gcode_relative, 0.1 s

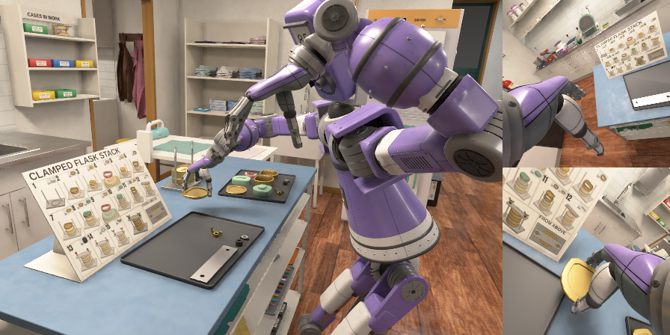R 513 -201 92, 0 0 -100, 93 -36 0, 84, tips 16 0 125, 24 98 126, 6 98 125, -11 43 56. L 300 375 407, 0 0 -100, -100 0 0, 96, tips 15 12 123, 21 -106 124, 4 -106 125, -13 -107 122. Base. Camera 321 999 536, 0 -96 -28, -100 -2 4

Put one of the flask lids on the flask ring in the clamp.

T1 G91 G1 X0.6 Y-24.1 Z0.7 A0.0 B0.0 C0.0 S68.8
